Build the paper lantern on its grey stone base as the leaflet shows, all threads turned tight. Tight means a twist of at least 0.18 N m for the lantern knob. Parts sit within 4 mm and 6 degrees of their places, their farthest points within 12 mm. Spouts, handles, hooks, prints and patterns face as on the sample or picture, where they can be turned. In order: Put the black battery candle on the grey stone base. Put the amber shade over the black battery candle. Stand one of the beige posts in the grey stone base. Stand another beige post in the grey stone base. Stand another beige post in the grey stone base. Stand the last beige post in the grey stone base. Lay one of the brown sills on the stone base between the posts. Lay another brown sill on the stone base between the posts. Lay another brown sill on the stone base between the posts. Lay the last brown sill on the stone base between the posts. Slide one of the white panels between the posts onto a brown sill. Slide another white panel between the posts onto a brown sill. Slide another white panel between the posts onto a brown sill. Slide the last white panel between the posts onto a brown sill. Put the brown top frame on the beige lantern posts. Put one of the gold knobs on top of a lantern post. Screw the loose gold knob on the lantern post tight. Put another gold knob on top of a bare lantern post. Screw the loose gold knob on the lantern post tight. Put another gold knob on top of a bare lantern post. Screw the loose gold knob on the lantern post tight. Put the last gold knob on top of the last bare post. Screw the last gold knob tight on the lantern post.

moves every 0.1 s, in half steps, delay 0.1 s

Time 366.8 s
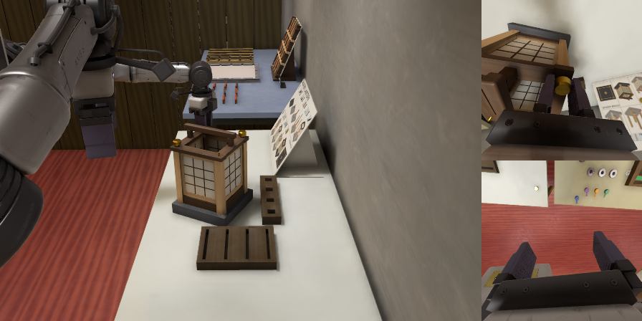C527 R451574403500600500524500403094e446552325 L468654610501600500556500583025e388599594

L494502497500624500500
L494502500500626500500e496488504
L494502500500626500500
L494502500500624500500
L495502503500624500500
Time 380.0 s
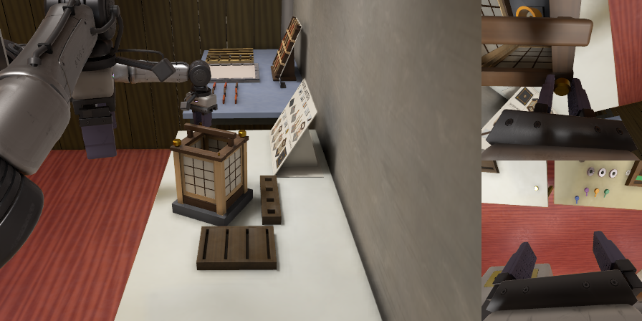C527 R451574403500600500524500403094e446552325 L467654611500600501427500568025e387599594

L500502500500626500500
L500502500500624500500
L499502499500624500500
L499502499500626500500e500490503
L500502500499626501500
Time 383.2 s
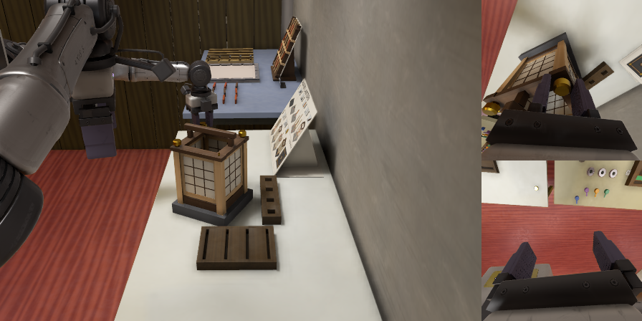C527 R451574403500600500524500403094e446552325 L467654610500600499583500556035e388598594

L499500501500384500500
L500500500500384500500
L500500500500386500500
L500500500500386500500
L500500500500384500500
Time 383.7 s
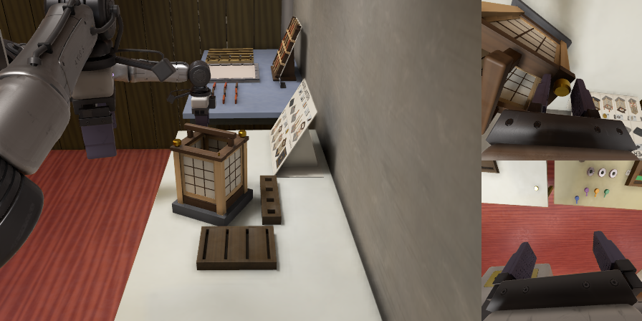C527 R451574403500600500524500403094e446552325 L467654611501600500495500600035e387599594

L500500500500384500500e500500500
L500500500500384500500
L500500500500386500500
L500500500500384500500
L500500500500384500500
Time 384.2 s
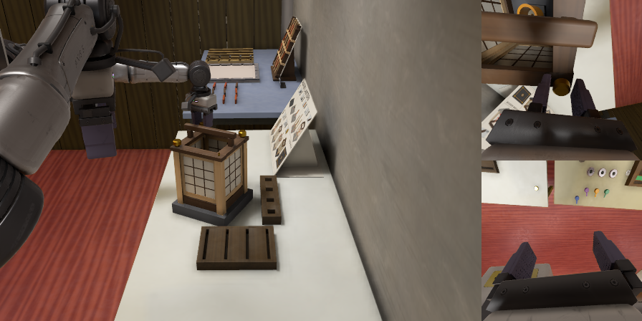C527 R451574403500600500524500403094e446552325 L467654611501600501412500548035e387600594

L500500500500384500500
L500502500500386500500
L500500500500386500500e501502499
L500500500500384500500
L500500500500408500500
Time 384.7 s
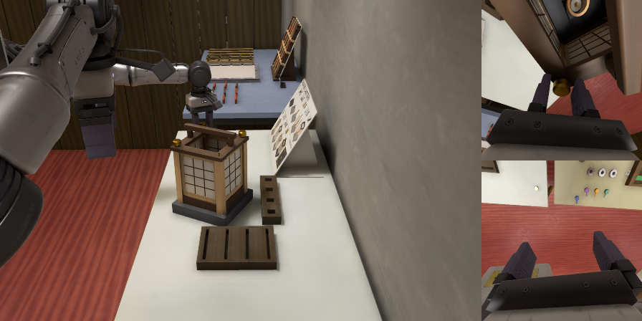C527 R451574403500600500524500403094e446552325 L467654611500600500414500449035e387602593

L500500500500452500500
hold
hold
L500500500
L500500500500502500480
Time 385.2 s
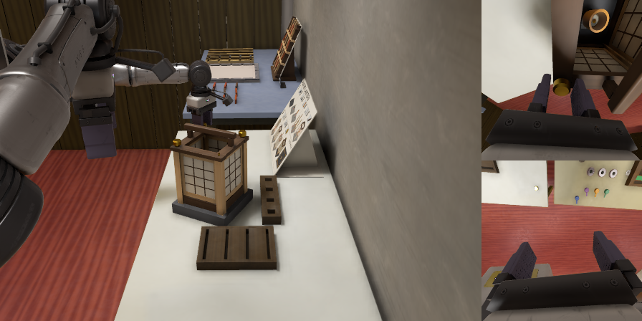C527 R451574403500600500524500403094e446552325 L467654611500600500442500419035e388603593

hold
hold
hold
hold
hold
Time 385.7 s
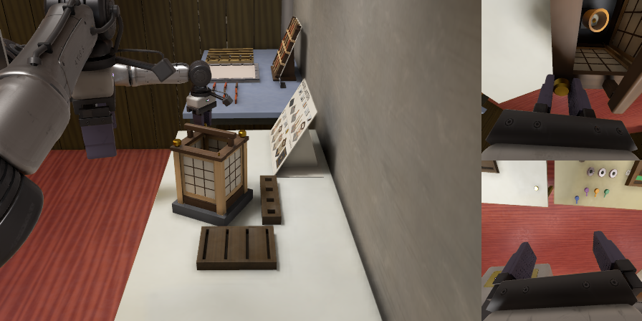C527 R451574403500600500524500403094e446552325 L467654611500600500441500419026e388602593

hold
hold
L500500500500526500500
L500500500500574500500
L500500500500610500500
L501500499500622500500
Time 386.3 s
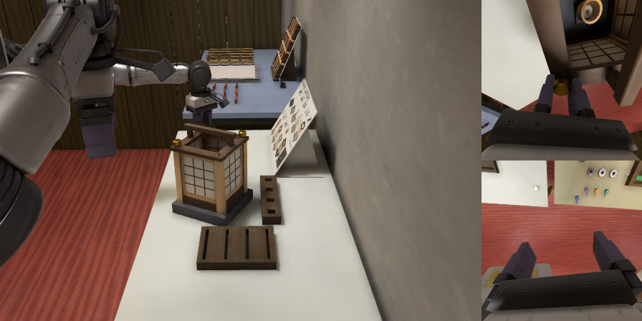C527 R451574403500600500524500403094e446552325 L467654611500600501418500443025e387602593

L501500499500624500500
L500502500500626500500e499488504
L500502500500626500500
L499502499500624500500
L499502499500624500500
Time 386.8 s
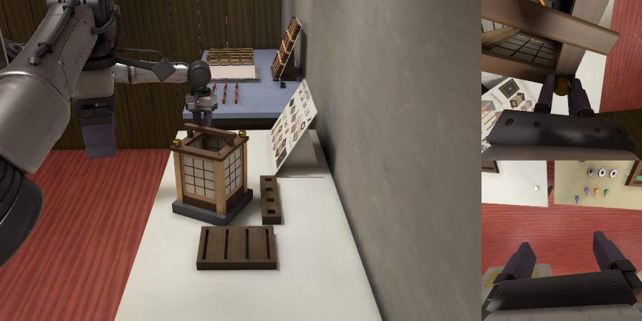C527 R451574403500600500524500403094e446552325 L467654611500600501412500548025e387600593

L500502500500626500500
L500502500500626500500
L500502500500624500500
L500502500500624500500
L500502500500624500500e503490503
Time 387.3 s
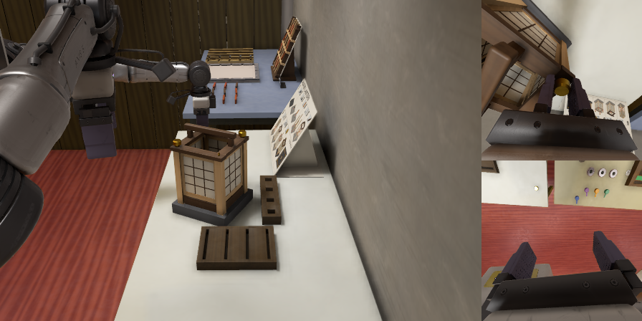C527 R451574403500600500524500403094e446552325 L467654611501600500504500600025e387599594

L500502500500626500500
L500502500500626500500
L500502500500624500500
L500502500500624500500
L500502500500626500500
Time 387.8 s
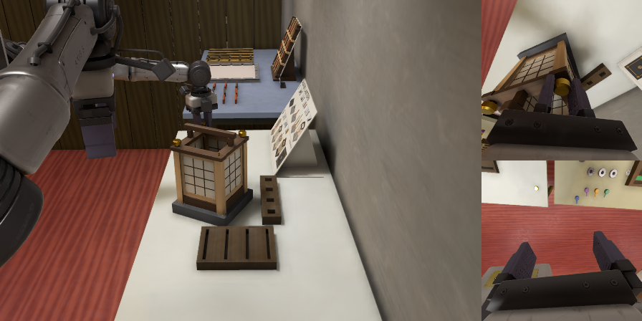C527 R451574403500600500524500403094e446552325 L467654611500600499591500541025e388597594

L500502500500626500500
L500502500500626500500
L500502500500624500500
L500502500500598500500
L500502500500552500500e499494501
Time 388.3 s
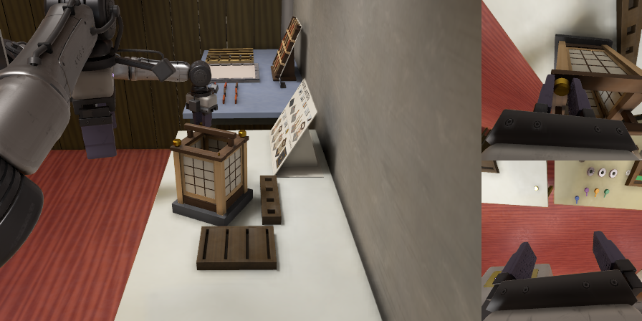C527 R451574403500600500524500403094e446552325 L467654611500600500578500437025e388597594

hold
hold
hold
L500502500500500500510
hold
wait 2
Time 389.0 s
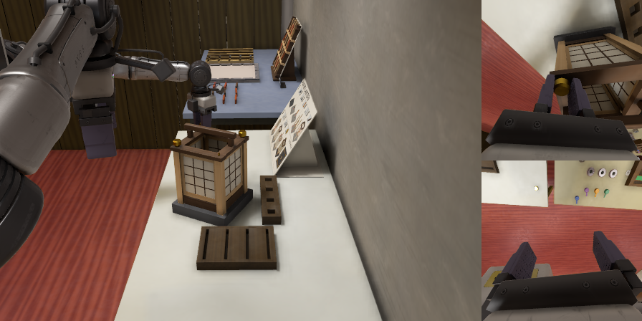C527 R451574403500600500524500403094e446552325 L467654611499600500569500427025e388596595

hold
hold
L501498499500474500500
L500498500500430500500
L500500500500398500500
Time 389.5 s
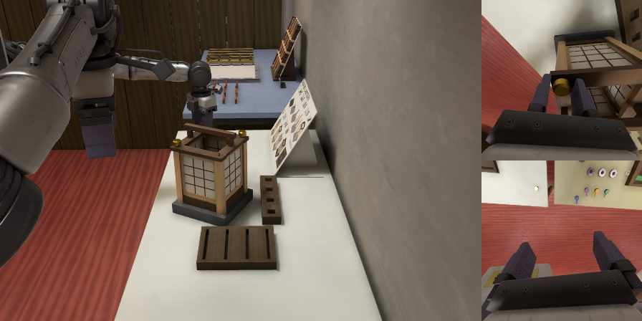C527 R451574403500600500524500403094e446552325 L467654610499600500577500436035e388596594

L500500500500386500500
L500500500500386500500
L500500500500386500500e499498501
L500500500500384500500
L500500500500384500500
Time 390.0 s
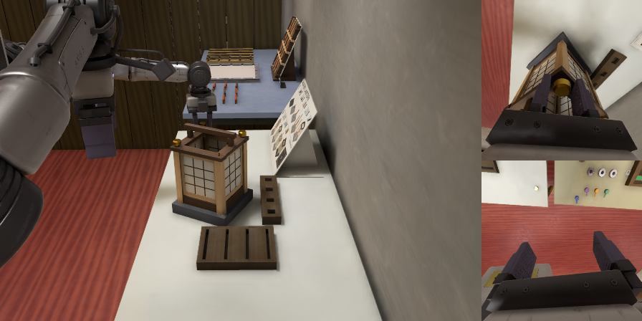C527 R451574403500600500524500403094e446552325 L467654610500600499595500531035e388597594

L500500500500384500500
L500500500500384500500
L500500500500386500500
L500500500500386500500
L500500500500384500500
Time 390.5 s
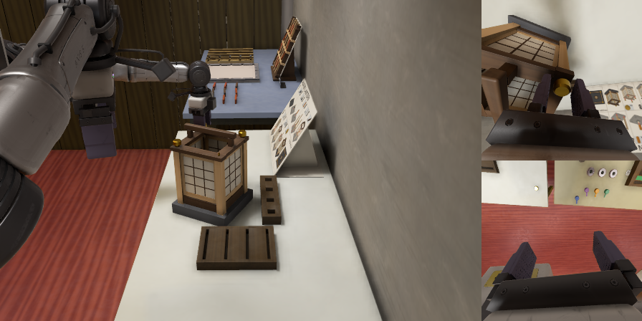C527 R451574403500600500524500403094e446552325 L467654610501600500523500597035e387598594

L500500500500384500500e503500500
L500502500500384500500
L500500500500386500500
L500500500500386500500
L500500500500384500500
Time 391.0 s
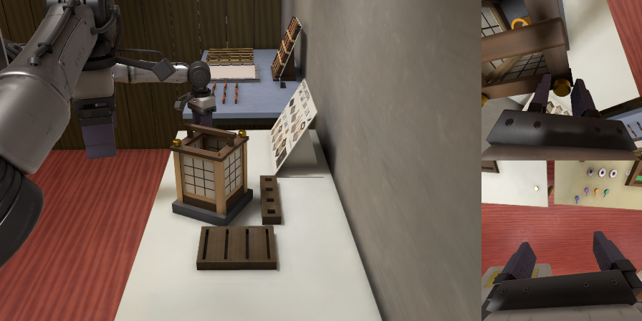C527 R451574403500600500524500403094e446552325 L467654610500600501428500570035e387599594

L500500500500384500500
L500500500500384500500
L500500500500384500500e499502499
L500500500500384500500
L499500501500386500500
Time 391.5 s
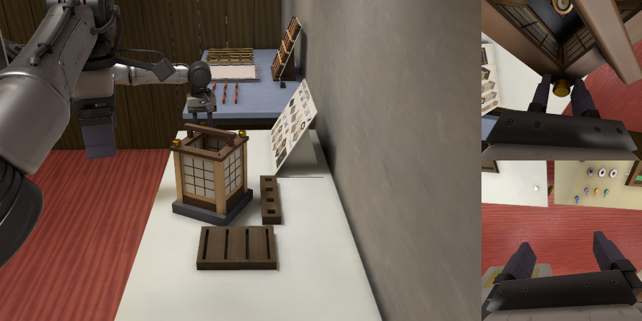C527 R451574403500600500524500403094e446552325 L467654610500600501403500474035e387601593

L500500500500386500500
L500500500500410500500
L500500500500452500500
hold
hold
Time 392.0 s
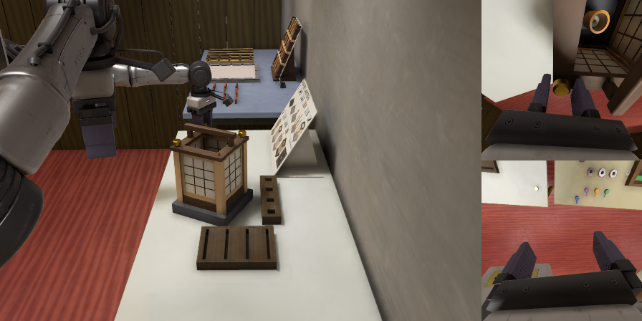C527 R451574403500600500524500403094e446552325 L467654611499600500445500417035e388603592

hold
L500500500500502500480
hold
hold
hold
hold
